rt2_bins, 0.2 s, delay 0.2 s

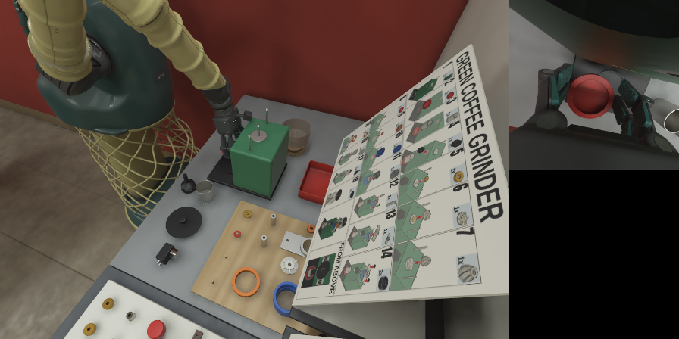R 548 -102 833, 21 -1 -98, -3 -100 0, 77. Camera 879 -715 1491, -26 61 -75, 93 37 -2

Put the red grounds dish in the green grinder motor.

0 128 124 127 128 128 128 103
